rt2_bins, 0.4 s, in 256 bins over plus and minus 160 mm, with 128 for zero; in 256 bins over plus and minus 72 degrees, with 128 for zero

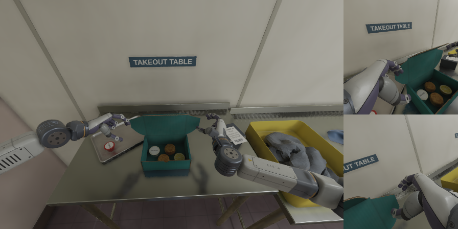R 574 -171 201, 79 46 -41, 60 -73 32, 60, tips 15 10 125, 24 84 125, 7 84 125, -10 40 66, -22 39 59. L 533 187 206, 10 -63 -77, -93 22 -30, 60, tips 15 -9 125, 24 -84 125, 7 -85 126, -10 -40 66, -21 -39 59. Camera 135 -3 615, 77 -3 -64, -4 -100 0

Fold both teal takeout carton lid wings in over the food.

0 146 113 121 153 140 132 96 128 128 128 128 128 128 128 128 128 128 128 128 128 128 128 141 135 135 115 135 153 95 128 128 128 128 128 128 128 128 128 128 128 128 128 128 128
